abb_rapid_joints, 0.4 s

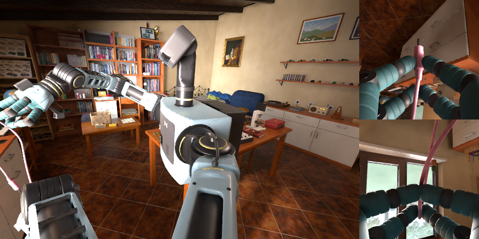R joints 116 40 -92 106 84 -44 -57, 547 16 1306, 61 61 -50, -71 71 -1, 0, tips 19 -4 110, 19 6 109, -19 7 129, -19 -7 129. L joints 88 62 -95 125 -105 45 115, 472 99 1057, 40 -52 -76, 70 70 -11, 5, tips 19 10 131, 19 -11 131, -19 -5 130, -19 5 130. Torso joints 773. Base. Camera 238 488 1457, -32 -89 -33, -94 33 4
T_ROB_R: MoveAbsJ [115.7,40.0,-91.9,106.2,84.5,-43.9,-57.1], vmax, fine, tool0;
T_ROB_R: g_MoveTo 0.0;
T_ROB_R: Set_thumb [18.6,-4.3,109.7];
T_ROB_R: Set_index [18.6,6.0,109.2];
T_ROB_R: Set_middle [-18.6,6.6,129.3];
T_ROB_R: Set_ring [-18.6,-6.5,129.4];
T_ROB_L: MoveAbsJ [87.9,62.3,-94.8,125.0,-104.5,45.4,114.8], vmax, fine, tool0;
T_ROB_L: g_MoveTo 4.5;
T_ROB_L: Set_thumb [19.0,9.8,131.0];
T_ROB_L: Set_index [18.6,-11.0,131.2];
T_ROB_L: Set_middle [-18.6,-5.2,129.7];
T_ROB_L: Set_ring [-18.6,5.3,129.6];
Set_torso [772.5];
Set_base [0.0,0.0,0.0];

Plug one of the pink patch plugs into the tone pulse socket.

T_ROB_R: MoveAbsJ [116.2,40.7,-91.8,107.4,84.2,-44.2,-56.3], vmax, fine, tool0;
T_ROB_R: Set_thumb [18.6,9.8,96.6];
T_ROB_R: Set_index [18.6,-14.6,87.5];
T_ROB_R: Set_middle [-18.6,2.7,127.7];
T_ROB_R: Set_ring [-18.6,-2.7,127.8];
T_ROB_L: MoveAbsJ [88.1,62.7,-94.8,126.1,-105.2,45.7,115.7], vmax, fine, tool0;
T_ROB_L: g_MoveTo 0.0;
T_ROB_L: Set_thumb [19.0,-3.2,125.0];
T_ROB_L: Set_index [17.6,12.1,119.2];
T_ROB_L: Set_middle [-18.6,11.3,120.5];
T_ROB_L: Set_ring [-18.6,-11.2,120.4];
Set_base [-17.9,8.4,-1.7];
